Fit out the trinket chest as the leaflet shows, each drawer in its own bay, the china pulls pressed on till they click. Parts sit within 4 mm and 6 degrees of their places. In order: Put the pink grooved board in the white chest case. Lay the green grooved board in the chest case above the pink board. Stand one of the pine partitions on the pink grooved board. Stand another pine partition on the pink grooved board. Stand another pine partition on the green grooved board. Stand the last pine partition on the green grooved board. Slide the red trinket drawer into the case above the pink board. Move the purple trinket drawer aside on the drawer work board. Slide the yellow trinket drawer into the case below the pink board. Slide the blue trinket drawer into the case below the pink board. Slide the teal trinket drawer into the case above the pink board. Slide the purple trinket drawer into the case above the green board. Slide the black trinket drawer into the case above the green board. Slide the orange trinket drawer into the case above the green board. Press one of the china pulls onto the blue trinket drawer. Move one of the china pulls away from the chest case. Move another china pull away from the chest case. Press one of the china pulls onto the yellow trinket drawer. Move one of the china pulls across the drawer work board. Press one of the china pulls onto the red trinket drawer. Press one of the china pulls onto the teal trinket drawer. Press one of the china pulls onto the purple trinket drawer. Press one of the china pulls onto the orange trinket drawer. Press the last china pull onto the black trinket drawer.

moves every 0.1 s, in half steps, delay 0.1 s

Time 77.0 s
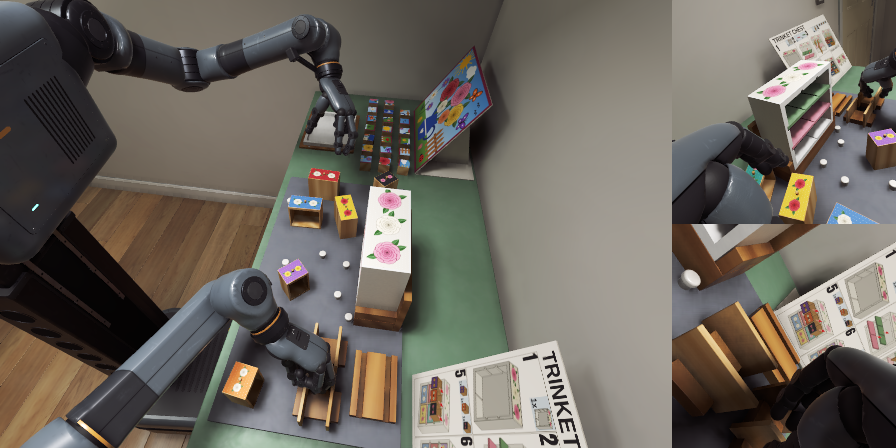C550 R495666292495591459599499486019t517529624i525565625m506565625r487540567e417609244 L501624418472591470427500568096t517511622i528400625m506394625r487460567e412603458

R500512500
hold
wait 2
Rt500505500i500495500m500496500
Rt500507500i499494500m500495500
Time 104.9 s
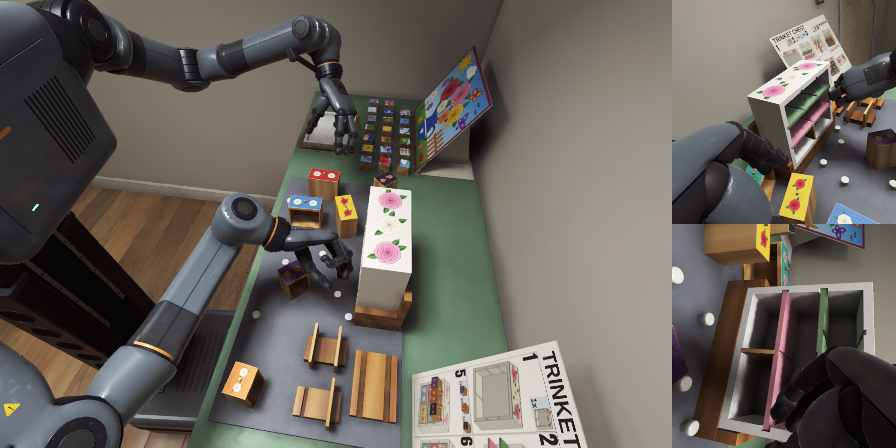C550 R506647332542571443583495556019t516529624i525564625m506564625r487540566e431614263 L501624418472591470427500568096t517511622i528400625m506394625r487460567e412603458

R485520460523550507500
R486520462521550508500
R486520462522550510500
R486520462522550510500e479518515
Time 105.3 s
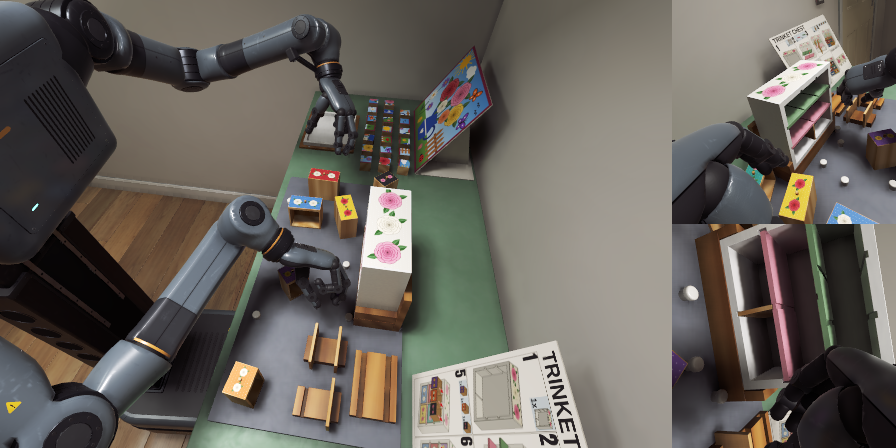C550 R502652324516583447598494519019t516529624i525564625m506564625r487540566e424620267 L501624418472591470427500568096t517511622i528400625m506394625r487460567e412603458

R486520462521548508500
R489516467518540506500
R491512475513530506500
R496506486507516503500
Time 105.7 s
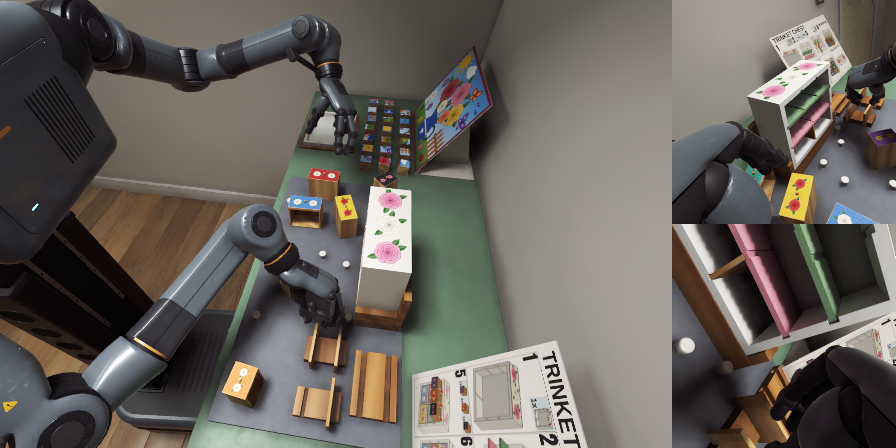C550 R498656317496590457599499488019t516529624i525564625m506564625r487540566e420623270 L501624418472591470427500568096t517511622i528400625m506394625r487460567e412603458

hold
hold
hold
hold
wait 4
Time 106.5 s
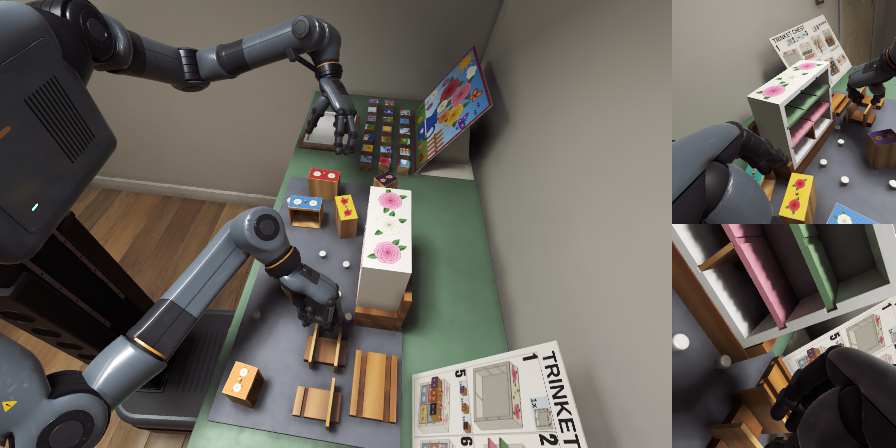C550 R498656317495591458599499486019t516529624i525564625m506564625r487540566e420623270 L501624418472591470427500568096t517511622i528400625m506394625r487460567e412603458

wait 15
R497516499
R497534499
R498544501
R500544500
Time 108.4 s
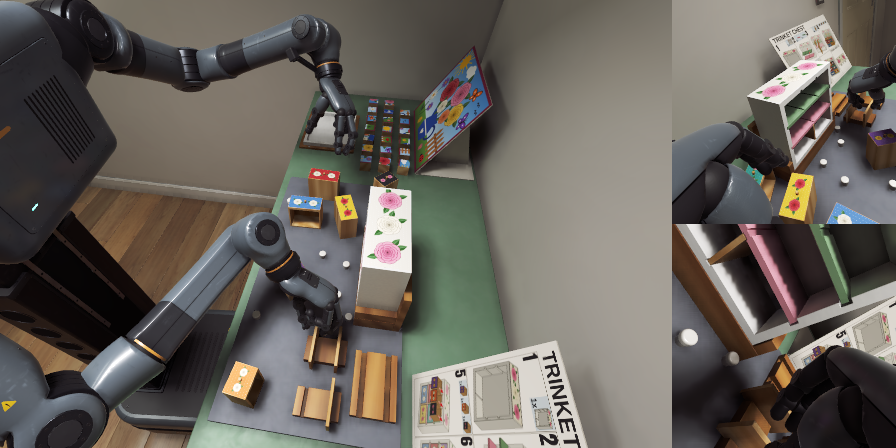C550 R498662317495591458599499486019t516529624i525564625m506564625r487540566e418624270 L501624418472591470427500568096t517511622i528400625m506394625r487460567e412603458

R499536498
R500526500
hold
R500502500
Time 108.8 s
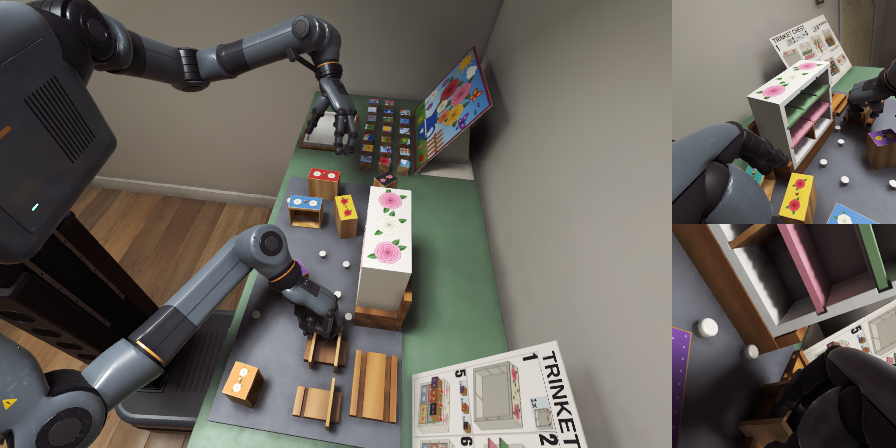C550 R498668316495591458599499486019t516529624i525564625m506564625r487540566e417625271 L501624418472591470427500568096t517511622i528400625m506394625r487460567e412603458

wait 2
Rt500506500i500495500m500495500
Rm500494500
Rt500506500i499494500m500494500
Rt500505500i499494500m500494500
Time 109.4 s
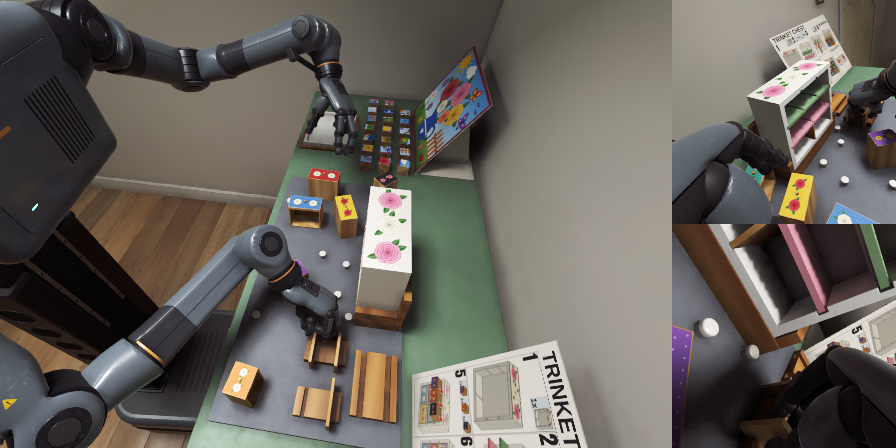C550 R498668316495591458599499486008t516534624i525559625m506559625r487540566e417625271 L501624418472591470427500568096t517511622i528400625m506394625r487460567e412603458

Rt500505500i499494500m500494500
Rt500505500i499494500m500494500
Rt501509497i500496498m500496497
Rt503520492i499492496m500492495r500500497
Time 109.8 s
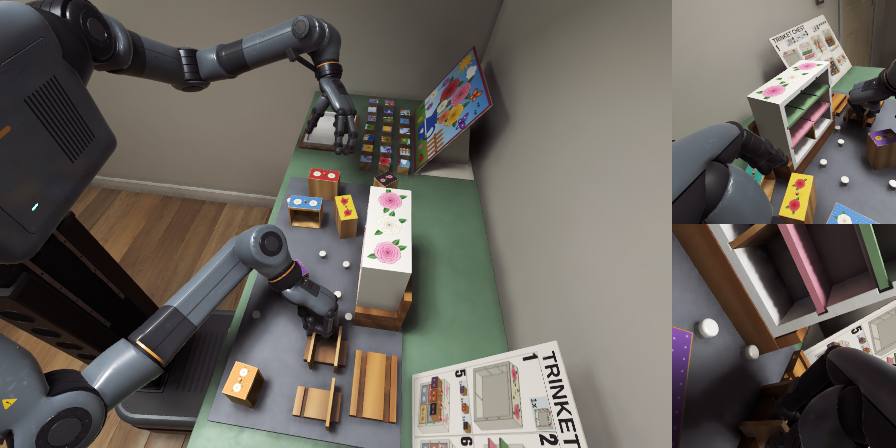C550 R498668317495591458599499486002t516536625i524555625m506555626r487540566e417625271 L501624418472591470427500568096t517511622i528400625m506394625r487460567e412603458

Rt504529486i499487493m500488492
Rr500500497
R498500501i499485494m500486493r500500497
Rr500500497
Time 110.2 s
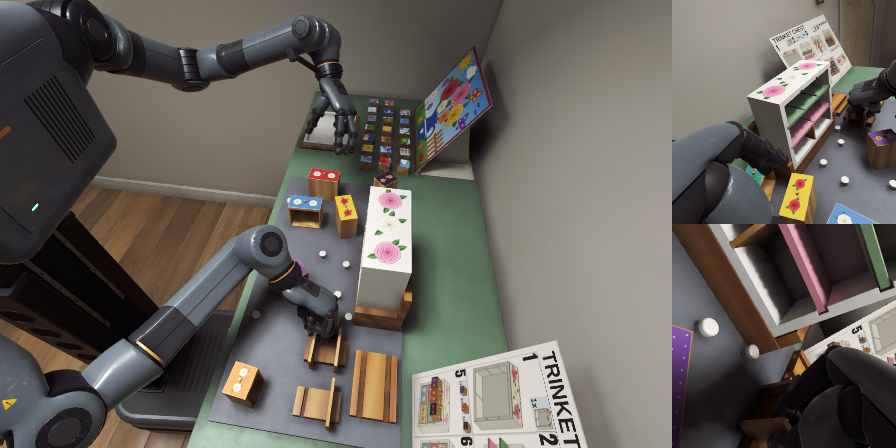C550 R498668316495591458599499486000t516539623i524556625m506555625r487540563e417625271 L501624418472591470427500568096t517511622i528400625m506394625r487460567e412603458

R498498501r500500497
R500492500
R500486500m500485492r500501497
R500478500
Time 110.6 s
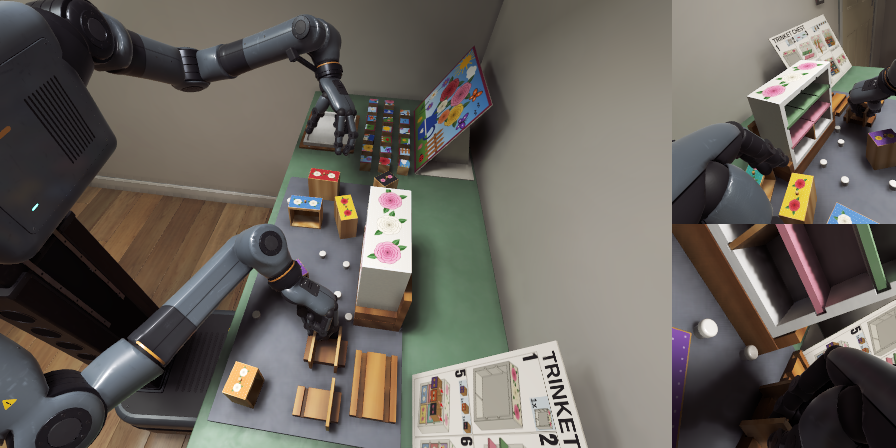C550 R498666316495591458599499486000t516539623i524555625m506555625r487540559e417625271 L501624418472591470427500568096t517511622i528400625m506394625r487460567e412603458

R500474500
R500474500r500501499e509494495
R500480500
hold
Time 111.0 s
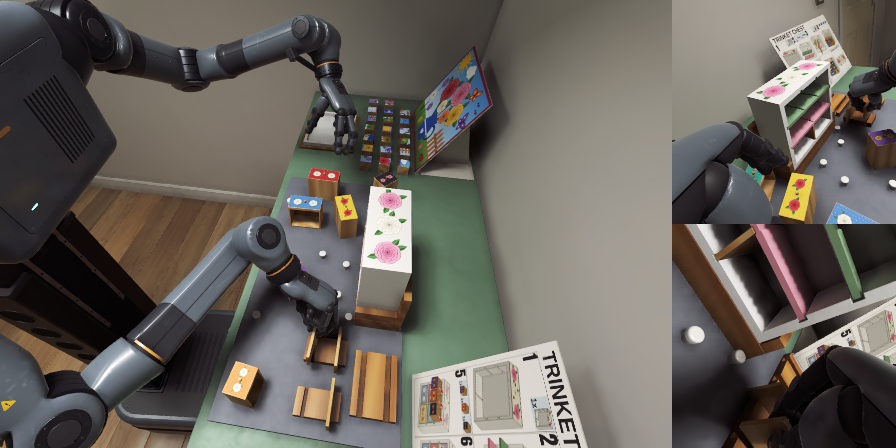C550 R498661317495591458599499486000t516539623i524555625m506555625r487542557e419624270 L501624418472591470427500568096t517511622i528400625m506394625r487460567e412603458

hold
hold
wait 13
R499494517500488500500
R500486535499474498500
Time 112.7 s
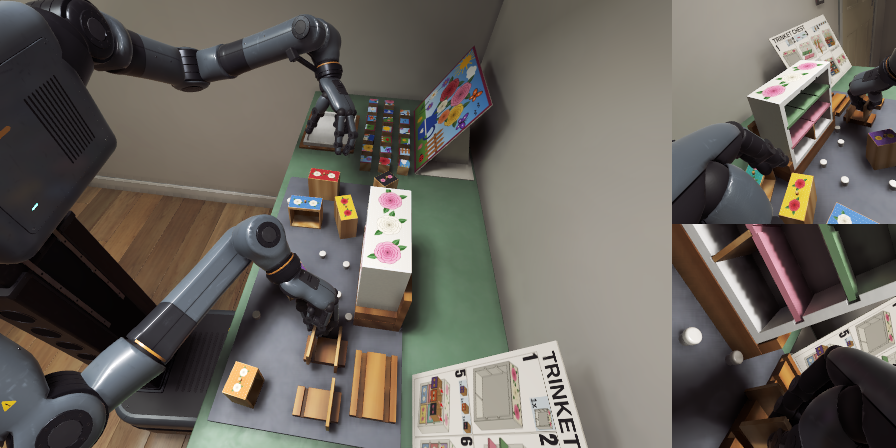C550 R498661317495591458599499487000t516539623i524555625m506555625r487542557e419624270 L501624418472591470427500568096t517511622i528400625m506394625r487460567e412603458

R501478551499462498500
R501474563499454498500
R501474570501448497500
R501474570501448497500t505526488i499484493r500501499
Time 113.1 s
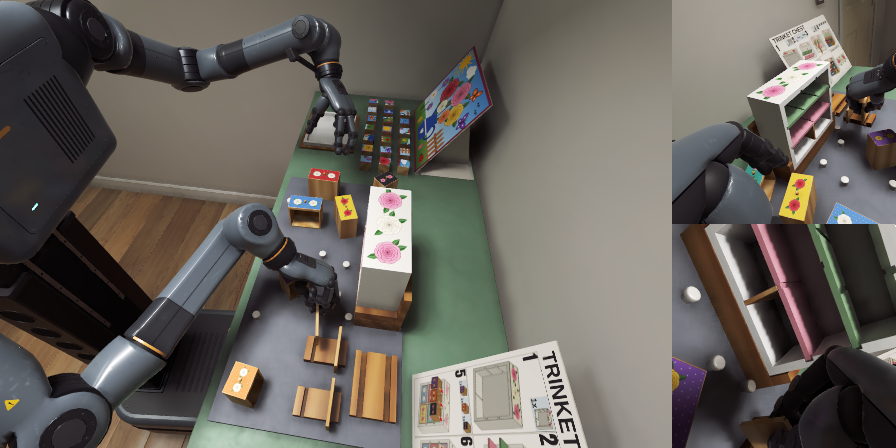C550 R499656329510590457598498518000t516539623i524555625m506555625r487542557e422622269 L501624418472591470427500568096t517511622i528400625m506394625r487460567e412603458

R501472570499448498500e528482492
R501472570499446498500e532478492
R503472569499446498500e532478494
R502474567501448497500e529478498
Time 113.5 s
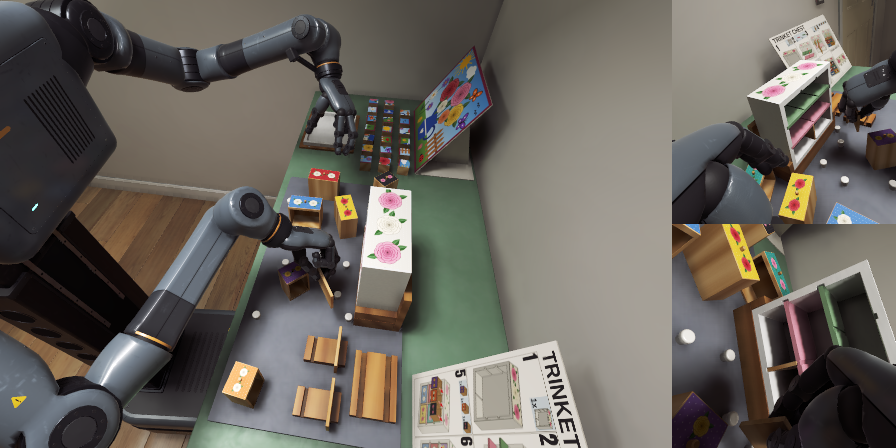C550 R500650345528589464583497556000t517539623i524555625m506555625r486543556e429617268 L501624418472591470427500568096t517511622i528400625m506394625r487460567e412603458

R503474566501450497500
R506476560499452498500
R514480545500462500500
R521486530500474500500
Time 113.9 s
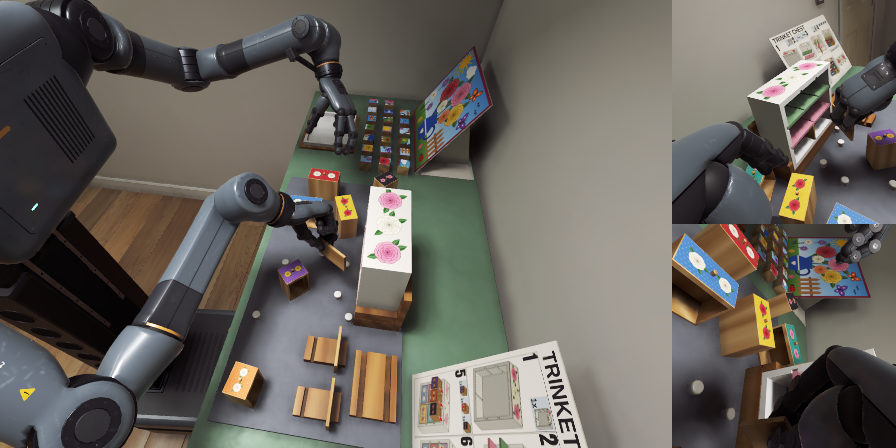C550 R501645359541588475557497582000t517539623i524555625m506555625r486543556e436612268 L501624418472591470427500568096t517511622i528400625m506394625r487460567e412603458

R526492515502486499500
R523496502
R513498499
hold
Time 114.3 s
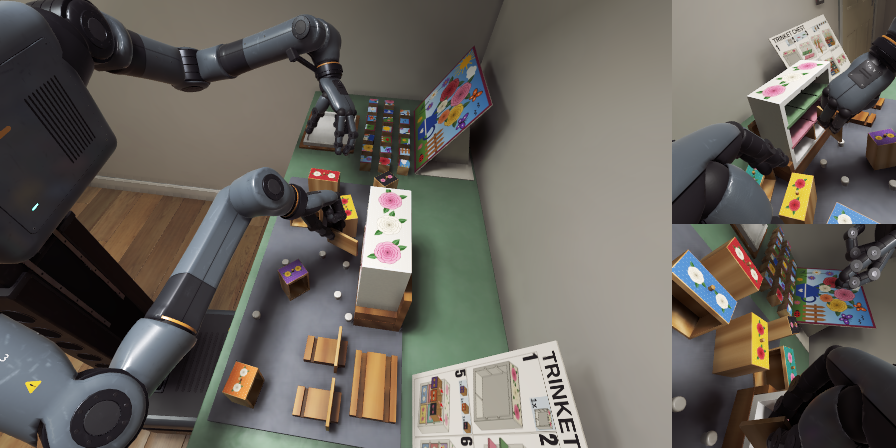C550 R506643362543588479550496587000t517539623i524555625m506555625r486543556e438610269 L501624418472591470427500568096t517511622i528400625m506394625r487460567e412603458

hold
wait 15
Rt503526489
hold
hold
